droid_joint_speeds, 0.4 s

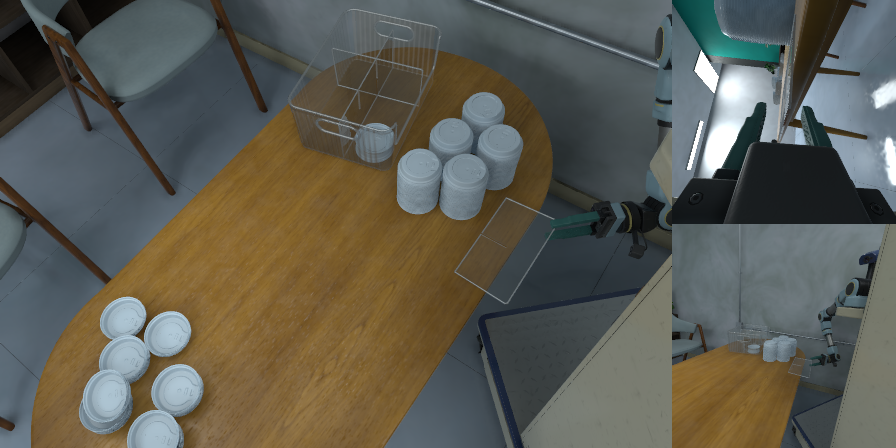R joints 111 111 -10 104 -109 -87 53, 275 -285 5, 100 0 0, 0 -1 -100, 40. Torso joints 678. Camera 742 303 1096, 0 -54 -84, -99 14 -9

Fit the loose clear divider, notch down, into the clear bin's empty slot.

[-0.08, 0.03, 0.12, 0.04, 0.10, 0.08, -0.03, 0.50, 0.000]
